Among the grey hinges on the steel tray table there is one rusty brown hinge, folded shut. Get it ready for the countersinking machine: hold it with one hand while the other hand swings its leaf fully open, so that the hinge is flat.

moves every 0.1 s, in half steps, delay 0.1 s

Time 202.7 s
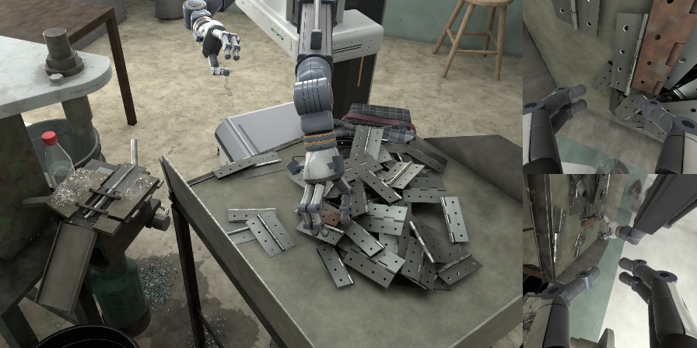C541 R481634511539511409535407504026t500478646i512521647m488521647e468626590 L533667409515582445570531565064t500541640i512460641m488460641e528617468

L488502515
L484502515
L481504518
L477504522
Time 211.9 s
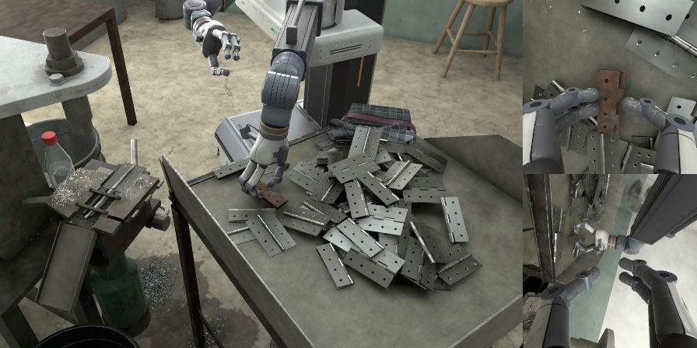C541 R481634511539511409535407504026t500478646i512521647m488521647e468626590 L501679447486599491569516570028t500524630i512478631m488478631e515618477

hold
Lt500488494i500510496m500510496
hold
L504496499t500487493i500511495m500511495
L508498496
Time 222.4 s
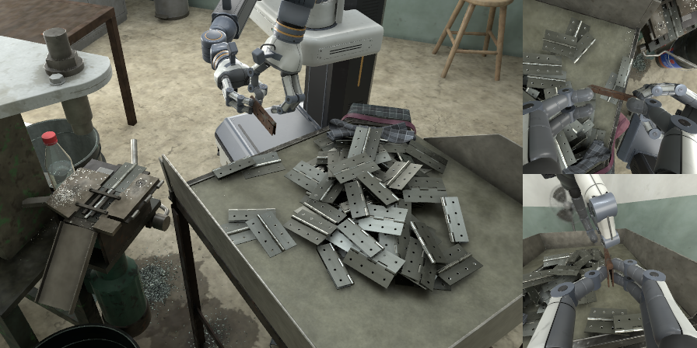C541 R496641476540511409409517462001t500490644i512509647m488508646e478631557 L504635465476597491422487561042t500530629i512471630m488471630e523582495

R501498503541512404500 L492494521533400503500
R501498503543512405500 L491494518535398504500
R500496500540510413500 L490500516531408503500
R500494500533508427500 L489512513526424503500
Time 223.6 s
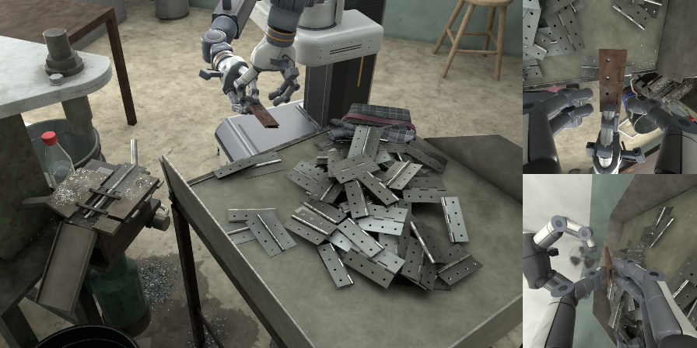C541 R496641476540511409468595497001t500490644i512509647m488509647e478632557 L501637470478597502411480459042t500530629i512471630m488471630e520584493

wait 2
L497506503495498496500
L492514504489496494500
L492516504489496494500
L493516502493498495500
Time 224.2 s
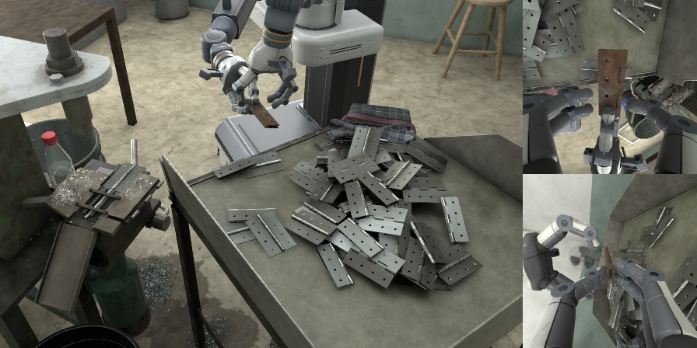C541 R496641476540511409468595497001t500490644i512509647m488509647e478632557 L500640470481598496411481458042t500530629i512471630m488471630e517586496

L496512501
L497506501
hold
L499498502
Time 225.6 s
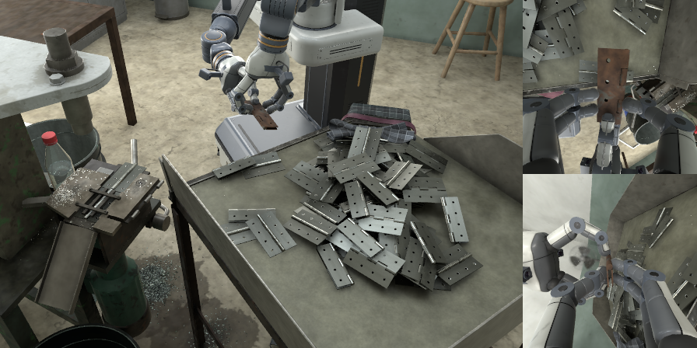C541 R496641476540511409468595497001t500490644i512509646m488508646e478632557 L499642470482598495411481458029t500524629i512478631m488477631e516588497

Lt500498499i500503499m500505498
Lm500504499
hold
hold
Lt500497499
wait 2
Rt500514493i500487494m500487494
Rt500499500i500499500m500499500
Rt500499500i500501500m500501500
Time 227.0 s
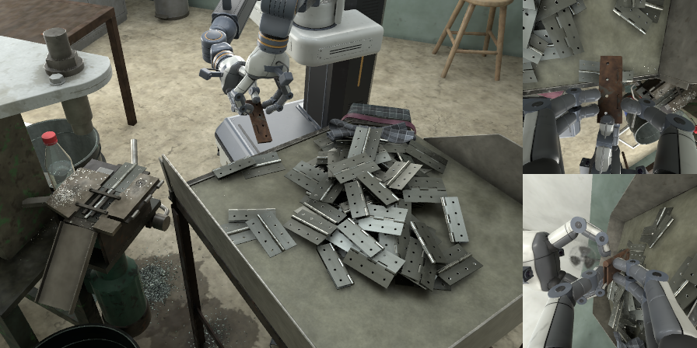C541 R496641476540511409468595497012t500485645i512514647m488513647e478631557 L499643470482598495411481458024t500522628i512481629m488479631e516588497

Rt500497500m500505499 Lm500505498
Rt500499500i500501499m500502499 Lt500496499i500503499m500504499
Rt500501500m500500501 Lt500496499i500504499m500504499
Ri500499500m500499500 Lt500498502i500503502m500503502
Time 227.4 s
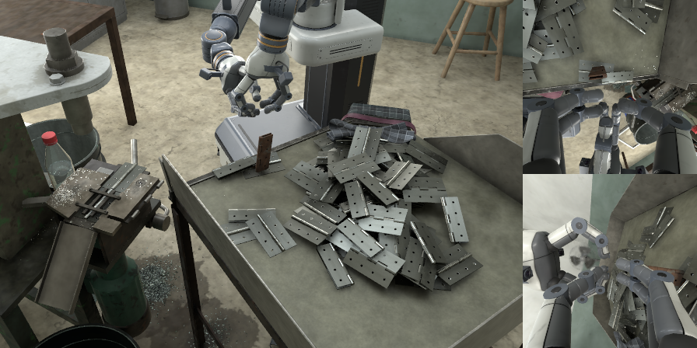C541 R496641476540511409468595497019t500482645i512517646m488517646e478632557 L499643470482598495411481458015t500517627i512485629m488485629e516588497

Rt500501500 Lt500498503m500502502
Rm500499500 Lt500497502i500503502m500503502
Lt500496501i500504501m500504501
Lt500496500i500505500m500505500
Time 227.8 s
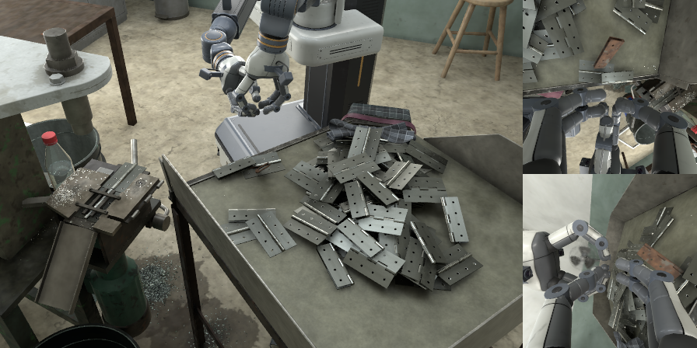C541 R496641476540511409468595497016t500483645i512516646m488516646e478632557 L499643470482598495411481458009t500514629i512488631m488488631e516588497

Lt500496500i500505500m500505500
Lt500496500i500505500m500505500
Rt500497500i500503500m500503500 Lt500502500i500496500m500496500
R497496509t500495500i500505500m500505500 L503504492501504498500t500512501i500486500m500487500
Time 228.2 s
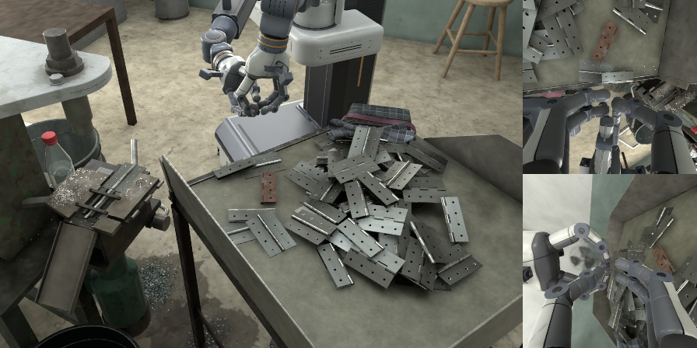C541 R496641476540511409468595497016t500483645i512516646m488516647e478632557 L499643470482598495411481458000t500509630i512494631m488493631e516588497

R492494521 L507512481499508496500t500518501i500482500m500482500
R486492531 L508522471501514492500i500485500m500485500
R483488541 L510532467500520487500
R480488548 L509542465502526484500
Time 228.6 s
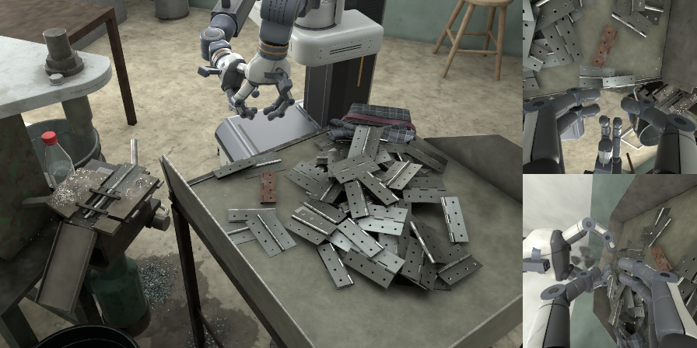C541 R494640481540511409468595497026t500478645i512521646m488521647e476631562 L500646465486599497408485465032t500526631i512477631m488476631e515591490

R478488554 L507550469502530482500
R476488555 L508558473502530482500t500500499
R476488555 L506564477500530483500
R480488548 L504560482498524487500
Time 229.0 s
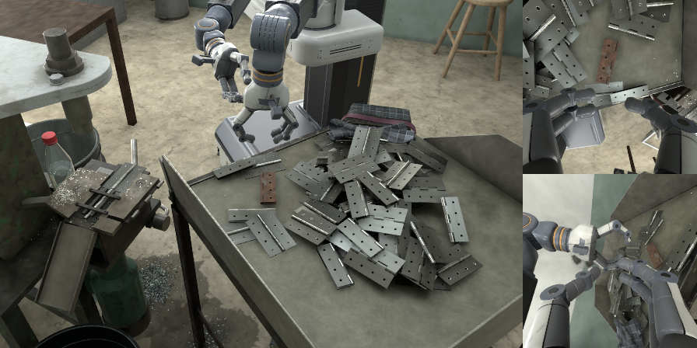C541 R490638492539511409468595497026t500478645i512521646m488521647e473629573 L502658459498600501401498485036t500528630i512474631m488474631e510601482

R483490541 L502550488500516489500
R486492531 L503536492500510494500
R490494522 L501526496499506496500
R495494513 L502514501
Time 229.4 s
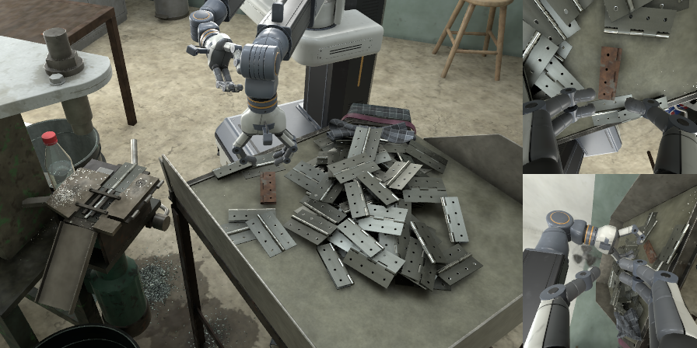C541 R486637499540511409468595497026t500478645i512521646m488521647e471628579 L503669456505600500400505496036t500527629i512474631m488474631e507609480

hold
hold
hold
hold
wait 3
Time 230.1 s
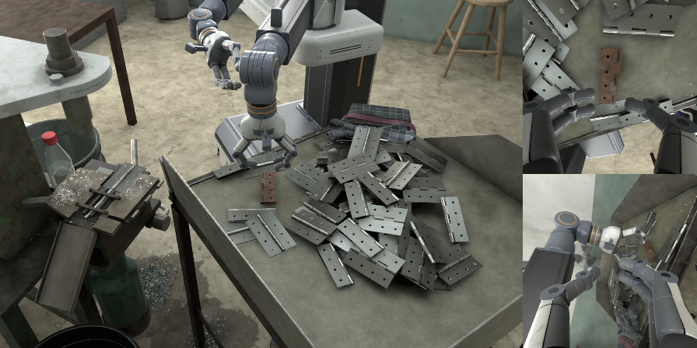C541 R486636500540511409468595497026t500478645i512521646m488521647e471628580 L503670456505600500400505497036t500527629i512474631m488474631e507610480

L503512492502504501500
L504528484503508499500
L505538485503506499500
L503538492503504499500
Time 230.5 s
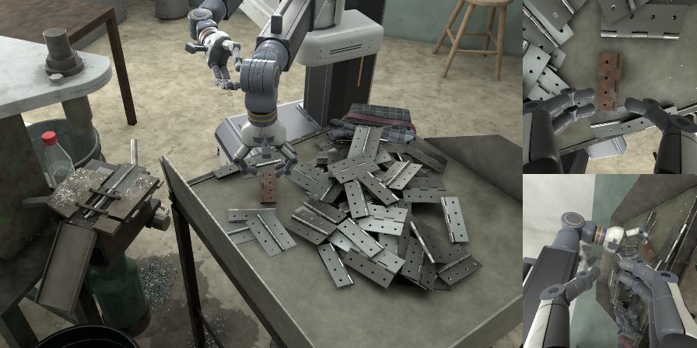C541 R486636500540511409468595497026t500478645i512521646m488521647e471628580 L503676453506600502400506500036t500527629i512474631m488474631e507614477

L503530499
L501520503
L501512503
L499508502
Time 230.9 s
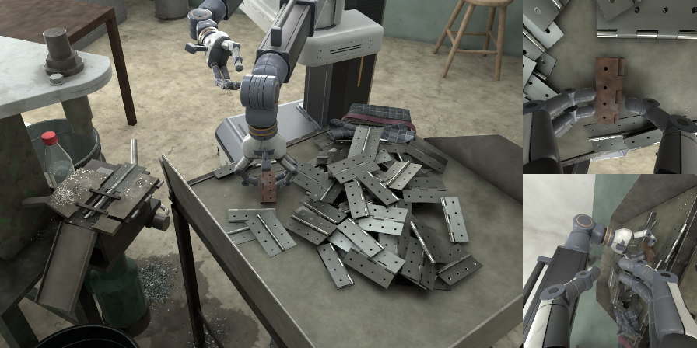C541 R486636500540511409468595497026t500478645i512521646m488521647e471628580 L504681453506600502400506501036t500527629i512474631m488474631e507619476

L499504502
L501502503
hold
hold
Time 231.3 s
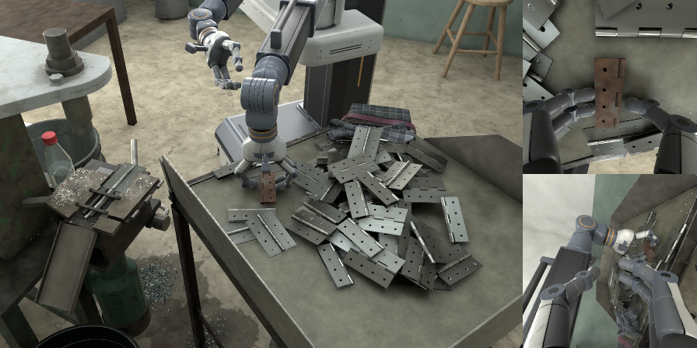C541 R486636500540511409468595497026t500478645i512521646m488521647e470628580 L504682453506600502400506501036t500527629i512474631m488474631e507620476

hold
L499496502t500494500i500505500m500505500
hold
Li500501500m500505500
Lt500502500i500501500m500501500
Lt500495497i500506497m500506497
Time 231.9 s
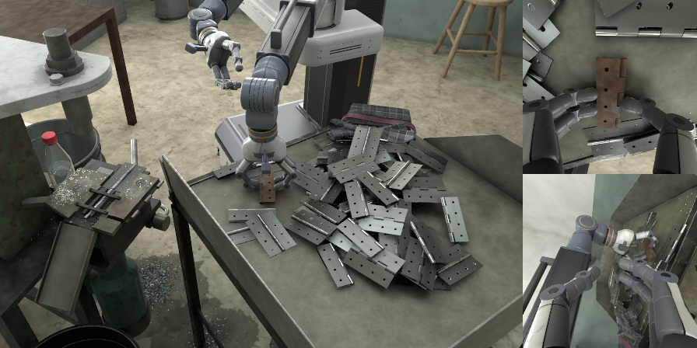C541 R486636500540511409468595497026t500478645i512521646m488521647e471628580 L504682453506600502400506501030t500524630i512476631m488477631e507620476

Lt500491495i500510496m500508496
Lt500493496i500506497m500506497
Lt500492496i500507498m500506498
hold
hold
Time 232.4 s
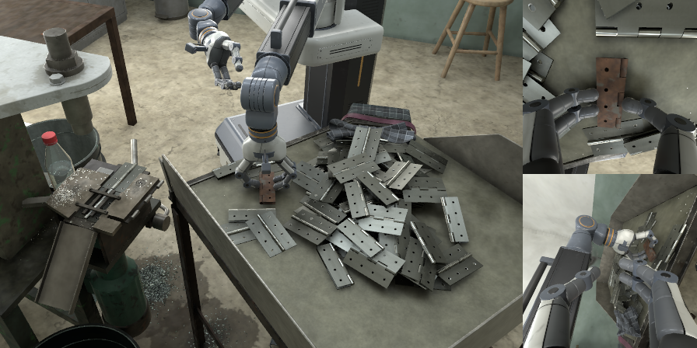C541 R486636500540511409468595497026t500478645i512521646m488521647e471628580 L504682453506600502400506501028t500524629i512478630m488479630e507620476

hold
L499496502
L499494502
L499492502
L500488500
L500484500t500490495i500508497m500507497
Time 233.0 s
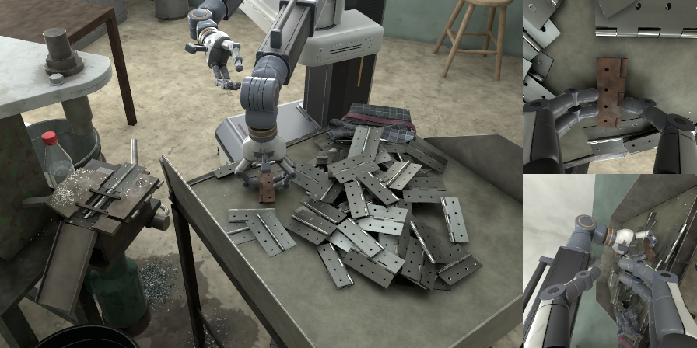C541 R486636500540511409468595497026t500478645i512521646m488521647e471628580 L503681453506600502400506501028t500524630i512478630m488479630e507619476

L501484503
L501486503
L500488500
L500492500
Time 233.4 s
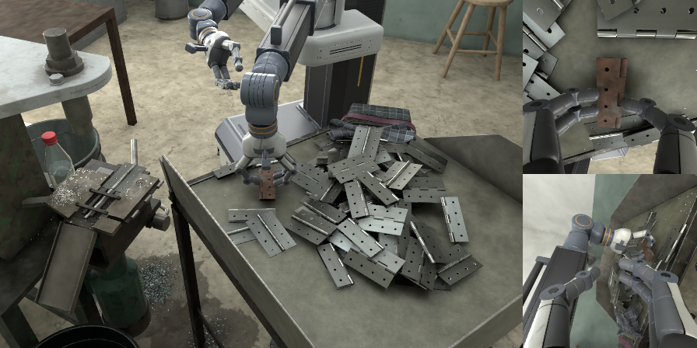C541 R486636500540511409468595497026t500478645i512521646m488521647e471628580 L503679453506600502400506501028t500524630i512479630m488479630e507617476

hold
hold
R499498502493498514500 L501480503
R499498502486496531500 L501460503499504502500
R499496502478494549500 L501440504499518504500
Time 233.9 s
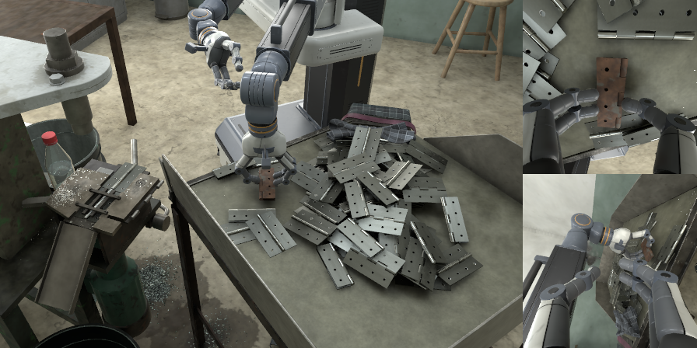C541 R486637500540511409461592494026t500478645i512521646m488521647e470628580 L504677453506600502400506502028t500524630i512479630m488479630e507614476

R501496503472492560500 L501426504500534506500
R501496503468492571500 L500420506500554511500t500492495i500506498m500506498
R502498501463492578500 L502420507500570513500t500494497i500504499m500504499
R502498501462490582500 L501430509497576514500t500496498i500503500m500503500
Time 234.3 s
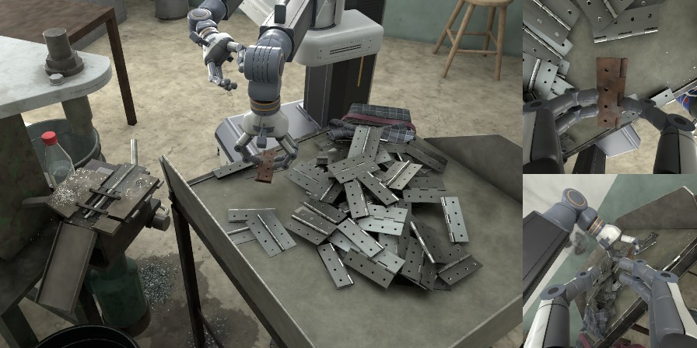C541 R486636500539511409426562475026t500478645i512521646m488521647e471628580 L503662454500600501405500531028t500524629i512478630m488479631e511602478

R502498501464490583500 L498442510496578516500
R501498498464490583500 L498454512495578515500
R503498499462490582500 L500460513491578514500
R503498499462490582500 L500466513489578513500
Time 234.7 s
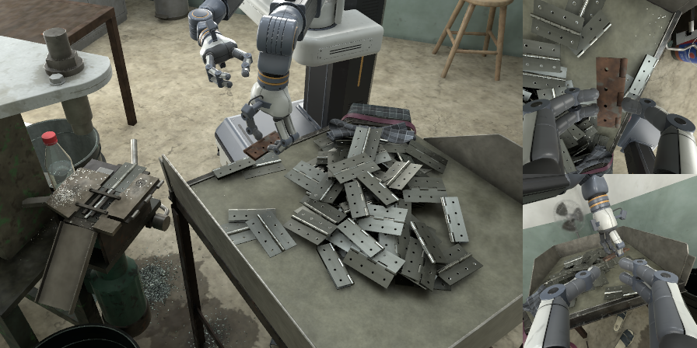C541 R486637500540511409408502460026t500478645i512521646m488521647e471628579 L503652456490600500437493577028t500523629i512478631m488478632e516594480

R503498497462490582500 L500470513487578512500m500503498
R502500494464490583500 L500476513484578513500
R502500494464490583500 L500480513483578513500
R504500495461490584500 L499480515481576512500
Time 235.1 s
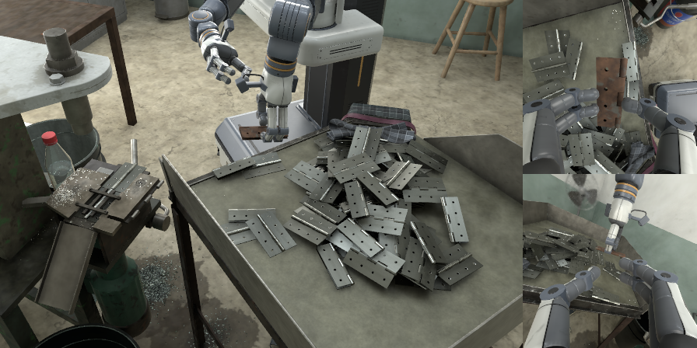C541 R487637498540511409429441462026t500478645i512521646m488521647e471628578 L503647458480598499488499599028t500523629i512478631m488478632e521591484

R505500493461490584500 L496482516479576511500
R505500491462492582500 L498486516477576511500
R506500489464492583500 L498490516475574510500
R507504486464490583500 L498492518473574509500
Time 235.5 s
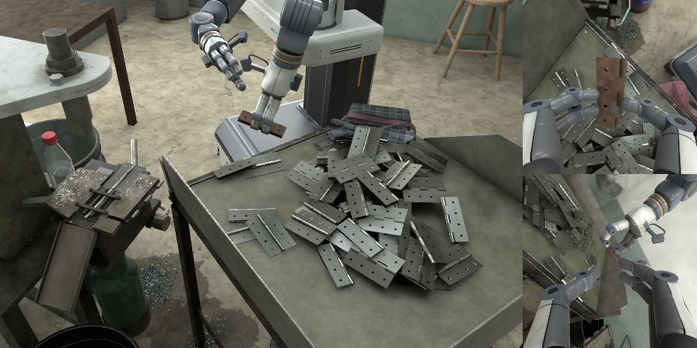C541 R488638496540510409479404480026t500478645i512521646m488521647e472629576 L502644461471596497541515590028t500523629i512478631m488478631e525590488

R509504480465490579500 L497492520471572509500
R515506471471492562500 L498494518473564509500
R517508466480496544500 L498496516478552507500
R516508468490498522500 L497496514483538505500
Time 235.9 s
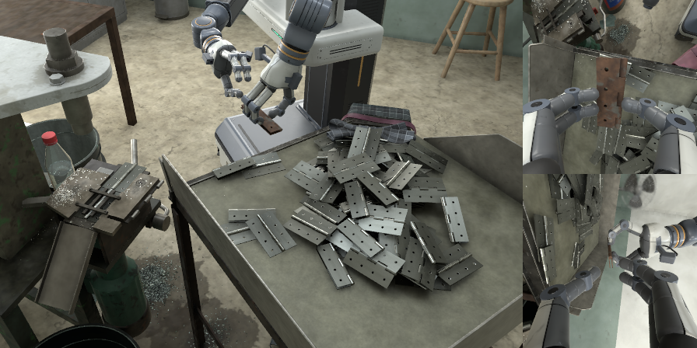C541 R490639491540510409529404502026t500478645i512521646m488521647e474631570 L501643464462592495576534556028t500523629i512478631m488478631e528591492

R513506475 L498496512489526502500
R507502486 L499496508493514502500
hold
hold
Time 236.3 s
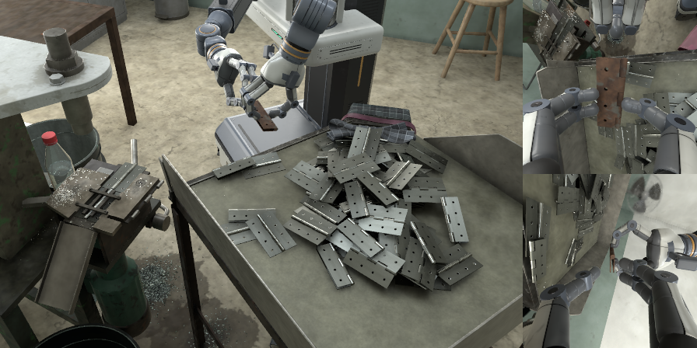C541 R492641486540510409535406505026t500478645i512521646m488521647e475632566 L501643466459591495583539540028t500523629i512478631m488478631e529592494

hold
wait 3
R505492491505502493500
R512490479507502486500
R516494468506502489500
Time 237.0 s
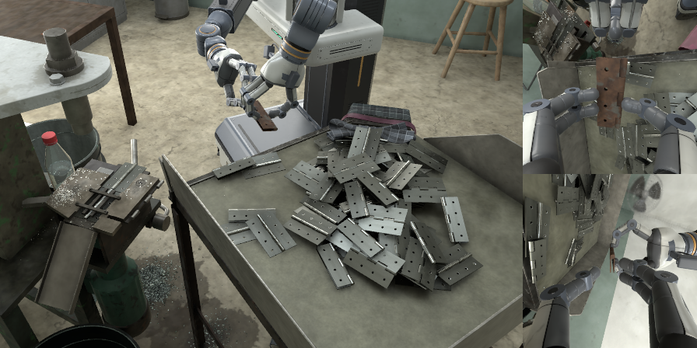C541 R493640485539511409532405502026t500478645i512521646m488521647e476631564 L501643466459591495583539540028t500523629i512478631m488478631e529592494

R517500466
R515500471
R512500479
R506498489
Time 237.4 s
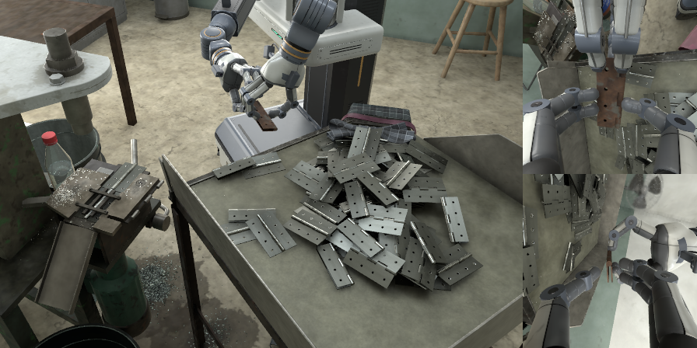C541 R496641478539511409529404500026t500478645i512521646m488521647e478631558 L501643466459591495583539540028t500523629i512478631m488478631e529592494

hold
hold
Rt500503500i500496500m500495500
Rt500504500
Rt500504500i500496500m500495500
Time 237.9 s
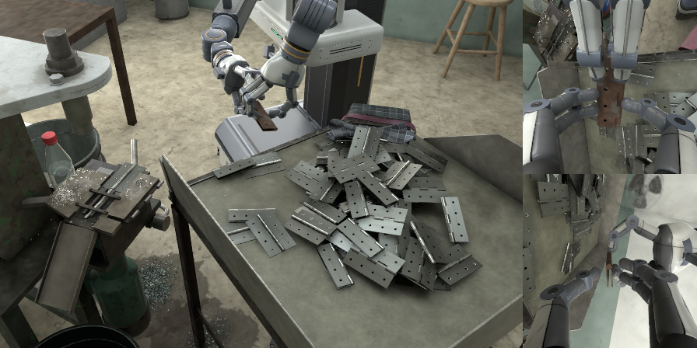C541 R496641477539511409529404500023t500479645i512519646m488519647e478631557 L501643466459591495583539540028t500523629i512478631m488478631e529592494

Rt500504500i500496500m500494500
Rt500504500i500496500m500495500
Rt500504500i500496500m500495499
Rt500504500i500496500m500494499
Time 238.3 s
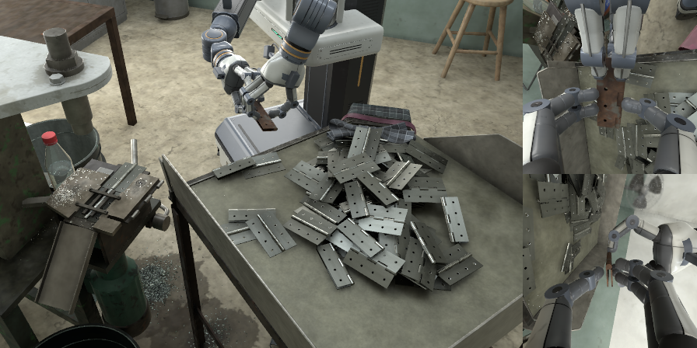C541 R496641477539511409529404500013t500484645i512515646m488513647e478631557 L501643466459591495583539540028t500523629i512478631m488478631e529592494

Rt500504500i500496500m500495500
Rt500504500i500496500m500496500
Rt500499500i500495500m500501500
Ri500495500
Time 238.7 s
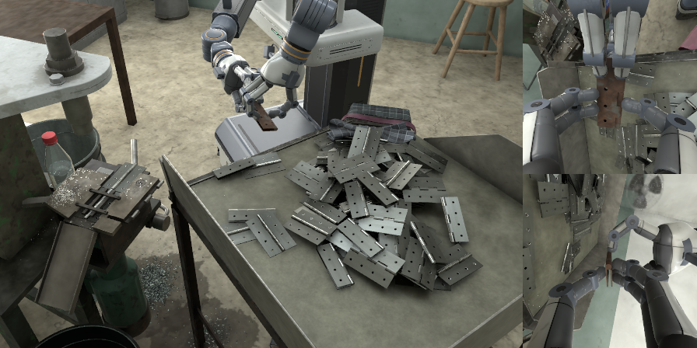C541 R496641477539511409529404500006t500487646i512510646m488510647e478631557 L501643466460591495583539540028t500523629i512478631m488478631e529592494

Rt500501500i500500499m500498500
Rt500514494i500493496m500489496
Rt500525487i500485492m500481491
Rt500530482i500478489m500476487
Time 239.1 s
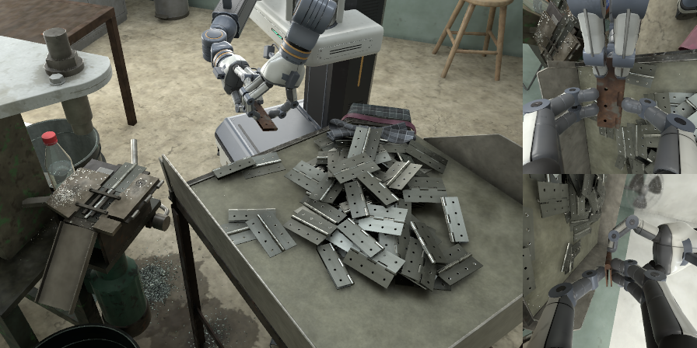C541 R496641477539511409529404500004t500488645i512509646m488509647e478631557 L501643466459591495583539540028t500524629i512478631m488478631e529592494

Ri500478489
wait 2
Lt500498499i500502499m500502499
Lt500500499i500501500m500499500
Lt500502500i500499500m500498500
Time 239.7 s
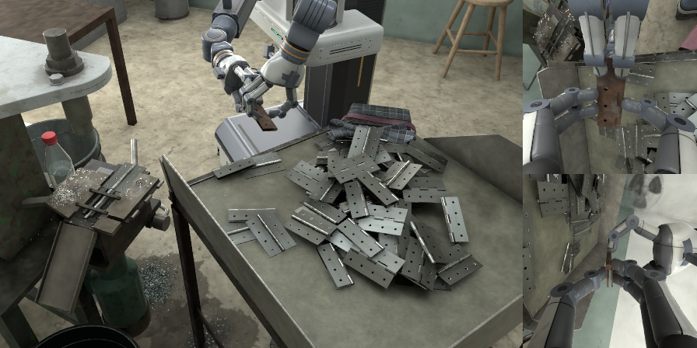C541 R496641477539511409529404501002t500490644i512508646m488508646e478631557 L501643466459591495583539540028t500524629i512478631m488478631e529592494

Lt500503500i500497500m500497500
Lt500506501i500493500m500493500
Rt500526484i500478488m500476487 Lt500504500m500495499
Li500496499
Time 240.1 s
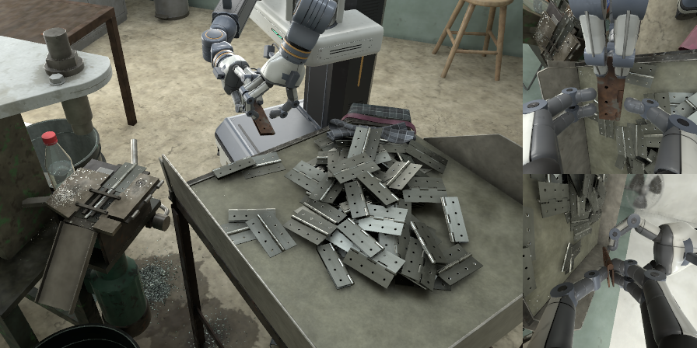C541 R496641477539512409529404500001t500490644i512509646m488509646e478631557 L501643466459591495583539540038t500528630i512473631m488473631e529592494

Lt500501500i500499499
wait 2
L501496503
L501494503
L504486501
L506474502
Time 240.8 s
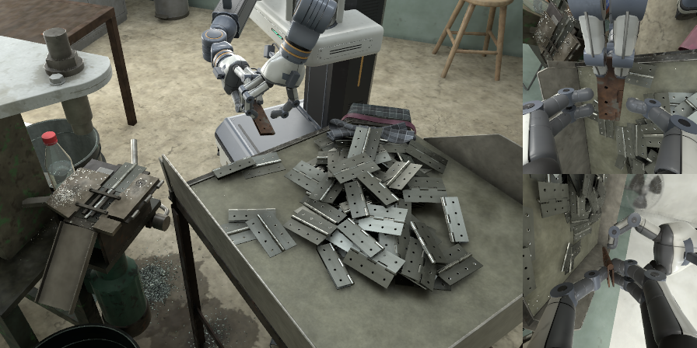C541 R496641477539512409529404500001t500490644i512509646m488509646e478631557 L501643466459591495583539540040t500529630i512472631m488472631e529591494

R499496502505502487500 L511466500503486499500
R499496502515504465500 L514464497511464500500
R499498502526508441500 L513470494519438501500
R499498502536510419500 L509484493525416501500
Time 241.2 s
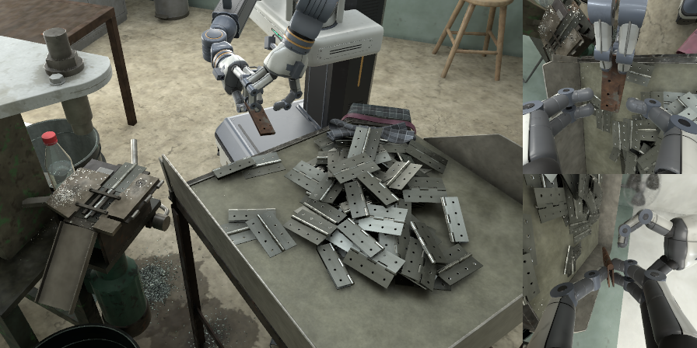C541 R496641477539511409513401493001t500490644i512509646m488509646e478631557 L503636465461592493575536556040t500529630i512472631m488472631e530586494

R501496503540512408500 L505494493530402500500
R499496502541512404500 L501498496530398500500
R502496501541512404500t500525485i500477487m500475486 L498496499529398502500
R499496502544512403500 L497496501529398502500
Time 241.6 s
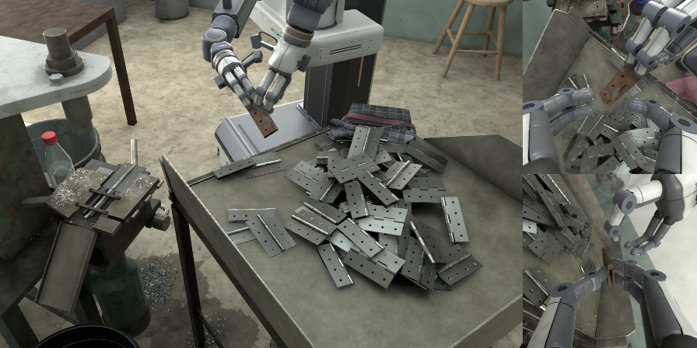C541 R496641477539511409449420468001t500490644i512509646m488509646e478631557 L504636464468594487520520596040t500529630i512472631m488472631e527584496

R501496503544512403500 L499496504532398501500
R499496502542512402500 L497496508532398501500
R501496503541512404500 L496496511531398503500
R499496502541512404500 L493496512531400503500
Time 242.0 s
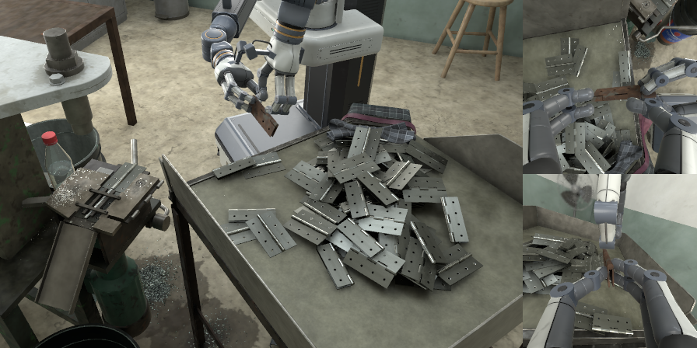C541 R496641477539511409410483459001t500490644i512509646m488508646e478631557 L504636464477597489449498586040t500529630i512472631m488472631e522583495

R499496502544512403500 L493494514531400503500
R499498502544512403500 L492494516532398501500
R501496503543512405500 L493494519532398501500
R501496503541512404500 L492494516530398500500
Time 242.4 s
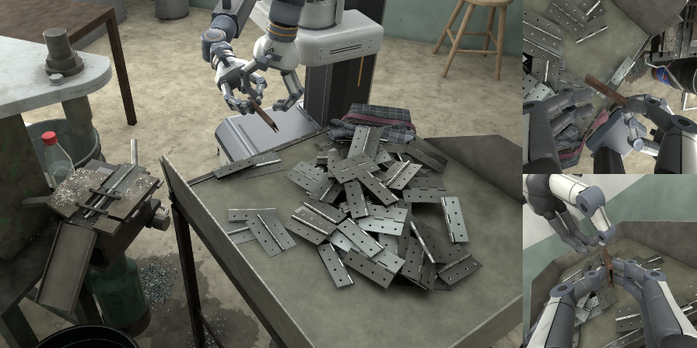C541 R496641477540511409422556473001t500490644i512509646m488508646e478631557 L502635467482598496405484528040t500529630i512472631m488472631e519581493

R501496503539512412500 L492500516527408501500
R499498502533510427500 L489512513523422502500
R502496501522506451500 L492516510516448502500
R500496500511504476500 L496508505508476501500
